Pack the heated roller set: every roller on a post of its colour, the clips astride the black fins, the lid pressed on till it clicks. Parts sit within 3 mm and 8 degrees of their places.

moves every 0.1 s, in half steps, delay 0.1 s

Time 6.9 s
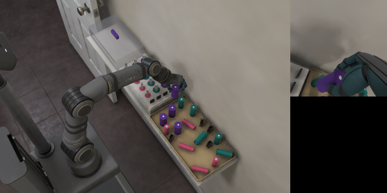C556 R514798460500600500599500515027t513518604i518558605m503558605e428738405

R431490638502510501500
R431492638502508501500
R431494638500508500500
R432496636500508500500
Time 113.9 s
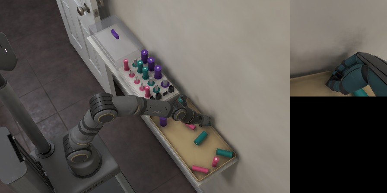C556 R544827433509594533596500472009t513527605i518549605m504548606e448746403

R448408544500534500500e430470522
R426416565498546499500e425470524
R411426577499552497500e430476522
R403440585497554496500
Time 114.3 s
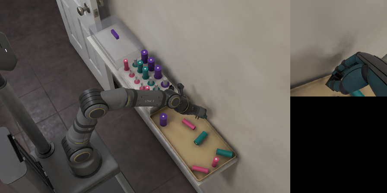C556 R540817436513594532592500462009t513527605i518549605m504548606e439742406

R398452591497554496500
R394462594497554496500
R391472597499554497500
R395484592499552497500
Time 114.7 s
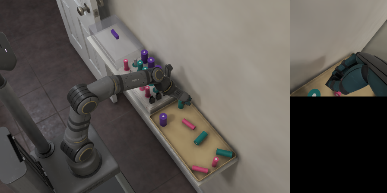C556 R523807451523594525576498435009t513527605i518549605m504548606e431740409

R403496585498548499500
R428516564498536499500
R455528541498522499500
R478528518
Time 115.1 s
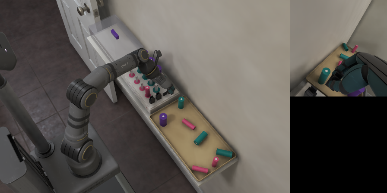C556 R508805464530594518557497418009t513527605i518549605m504548606e430742417

hold
hold
hold
hold
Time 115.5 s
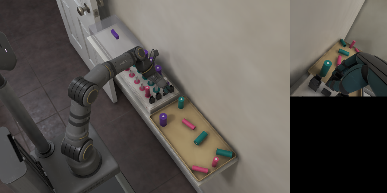C556 R506809466531594516553496415009t513527605i518549605m504548606e430743419

R501508503501496503500
R500514504500492504500
R499516506499490506500
R500516504499490506500
R498516504
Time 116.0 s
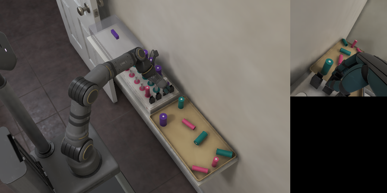C556 R505810467529594517556497417009t513527605i518549605m504548606e430743420

R499516502
R500512500
R500508500
hold
